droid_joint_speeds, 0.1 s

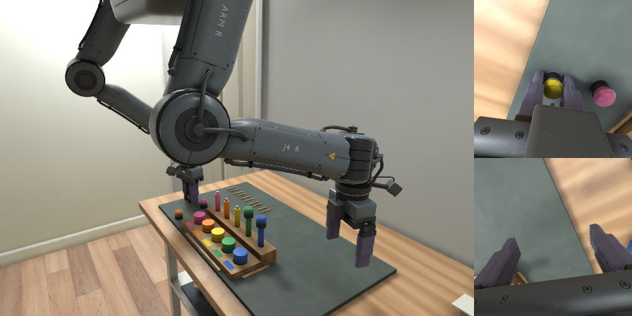R joints -28 3 13 108 -38 -76 -137, 245 -294 125, 2 0 -100, -26 -97 0, 94. L joints -38 13 -1 95 -17 -55 37, 138 294 27, 0 0 -100, 26 -97 0, 26. Torso joints 758. Base. Camera -260 -663 527, 50 80 -32, 85 -53 -1

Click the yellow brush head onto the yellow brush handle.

[0.00, 0.00, 0.00, 0.00, 0.00, 0.00, 0.00, 0.00, -0.22, -0.05, 0.16, 0.52, -0.21, -0.30, 0.11, 1.00, 0.000, 0.000, 0.000, 0.00]
